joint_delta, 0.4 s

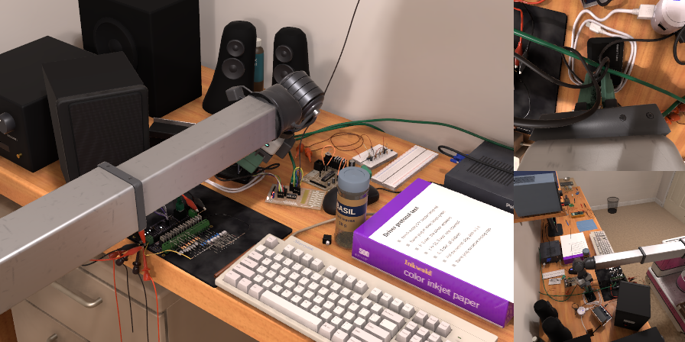R joints 93 92 297 292 29 -104 69, -30 -1093 792, 49 19 -85, 37 -93 0, 10. Camera -924 -2 1661, 53 -66 -53, -78 -63 1

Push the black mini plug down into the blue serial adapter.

R499500499499492502500491
